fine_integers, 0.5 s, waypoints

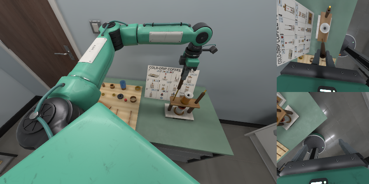R 487 -312 1148, 0 0 -100, 0 -100 0, 110. L 600 108 1128, -1 -5 -100, -87 -50 3, 19. Base. Head 38 49. Camera 117 47 1475, 51 41 -76, 62 -78 0
48671,-31236,114803,-31399,2,37,11000,60041,10761,112834,26794,-15448,243,1898,0,0,0,6682,8541

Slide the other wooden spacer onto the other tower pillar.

48667,-31231,114805,-31407,4,21,11000,59997,10880,111523,26778,-15432,225,1309,-8,1,-2,6676,8540
